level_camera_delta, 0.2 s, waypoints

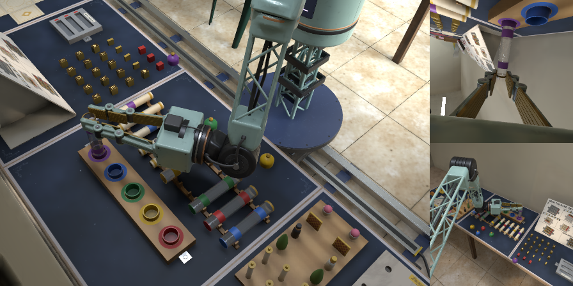R -238 732 619, -97 -1 24, -24 0 -97, 28. Base. Camera 896, 4 79 61, 100 -5 0

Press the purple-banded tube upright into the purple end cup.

R500501500500500499514 B500500500
